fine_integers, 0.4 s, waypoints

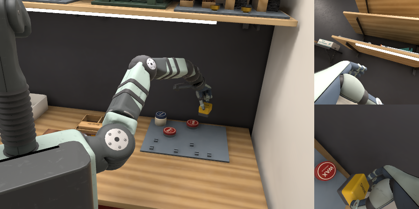R 357 -781 940, -30 -20 -93, 55 -84 0, 36, tips 13 5 104, 12 72 105, 6 36 55, -8 34 50. L 541 139 1187, 17 -97 -14, -91 -10 -41, 81, tips 13 10 103, 18 -89 104, 3 -89 105, -11 -90 102. Base. Camera -529 33 1496, 76 -48 -43, -52 -86 4
35694,-78124,93957,28637,8555,-5249,3622,1262,530,10429,1226,7194,10518,555,3628,5507,-841,3407,4962,54076,13892,118736,12270,-15817,15369,8060,1261,1027,10332,1775,-8898,10427,333,-8947,10526,-1056,-9013,10209,0,0,0

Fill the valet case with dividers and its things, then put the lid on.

41492,-67623,94569,28134,9800,-5215,2118,1302,1684,10369,1318,6018,10452,555,3677,5310,-843,3542,4751,54135,13934,118697,12277,-15801,15358,8060,1260,1026,10333,1776,-8897,10428,333,-8946,10526,-1057,-9014,10208,-17,-11,-1
